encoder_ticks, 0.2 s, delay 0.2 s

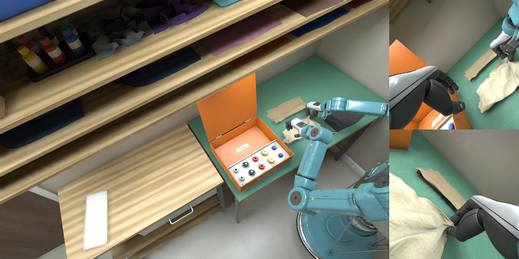R joints 43 14 -55 71 11 -59 49, 567 -104 23, 0 0 -100, 100 2 0, 0, tips 14 35 124, 21 47 124, 6 47 125. L joints 29 26 -45 117 3 -81 48, 484 120 152, 18 -1 -98, -98 7 -18, 31, tips 15 -24 125, 21 -70 125, 4 -70 125. Torso joints 367. Base. Camera 115 719 1178, 54 -14 -83, -47 -87 -16
2532,2212,1422,2851,2169,1379,2610,0,14,35,124,21,47,124,6,47,125,2383,2346,1534,3381,2079,1127,2590,31,15,-24,125,21,-70,125,4,-70,125,367,0,0,2048

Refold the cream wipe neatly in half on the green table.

2526,2237,1431,2941,2159,1323,2619,0,18,58,115,19,32,117,5,39,121,2383,2346,1534,3381,2079,1128,2590,32,15,-23,124,21,-70,125,4,-70,125,367,0,0,2048
